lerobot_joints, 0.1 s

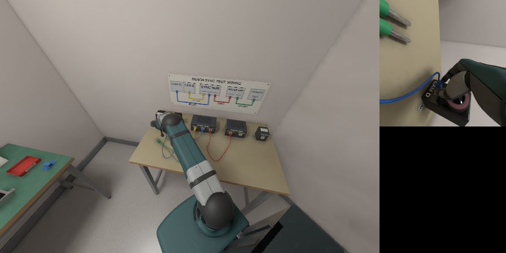R joints 4 68 68 -11 -67, 835 -77 45, 48 -59 -65, 72 69 -8, 3, tips 16 35 124, 15 61 125, 7 45 64. Torso joints 635. Base. Head -32 44. Camera 9 130 810, 60 -38 -70, -54 -84 0
{"j1.pos": 3.9, "j2.pos": 68.0, "j3.pos": 68.0, "j4.pos": -11.4, "j5.pos": -66.7, "grip.pos": 3, "thumb_x.pos": 16.5, "thumb_y.pos": 35.2, "thumb_z.pos": 124.0, "index_x.pos": 15.4, "index_y.pos": 61.4, "index_z.pos": 125.1, "middle_x.pos": 6.9, "middle_y.pos": 44.9, "middle_z.pos": 63.7, "t1.pos": 634.7, "forward.pos": 0.0, "left.pos": 0.0, "turn_left.pos": 0.0, "pan.pos": -32.3, "tilt.pos": 44.4}

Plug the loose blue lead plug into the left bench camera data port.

{"j1.pos": 4.2, "j2.pos": 68.0, "j3.pos": 67.3, "j4.pos": -10.9, "j5.pos": -66.3, "grip.pos": 0, "thumb_x.pos": 16.5, "thumb_y.pos": 48.2, "thumb_z.pos": 120.0, "index_x.pos": 17.4, "index_y.pos": 47.4, "index_z.pos": 121.1, "middle_x.pos": 6.9, "middle_y.pos": 44.9, "middle_z.pos": 63.4, "t1.pos": 634.6, "forward.pos": 0.1, "left.pos": 0.0, "turn_left.pos": 0.0, "pan.pos": -32.4, "tilt.pos": 44.4}
